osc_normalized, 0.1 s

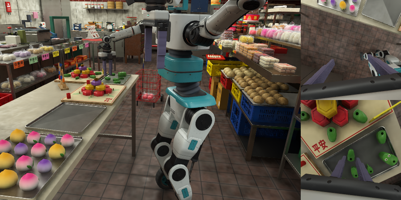R 364 -581 53, 0 0 -100, -89 -45 0, 39. L 326 407 323, 0 0 -100, 0 -100 0, 128. Base. Camera 582 1174 467, -29 -90 -34, -95 30 2

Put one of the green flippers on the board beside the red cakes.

[0.000, 0.000, 0.000, 0.000, 0.000, 0.000, 0.40, 0.000, 0.000, 0.000, 0.000, 0.000, 0.000, -1.00, 0.000, 0.000, 0.000]
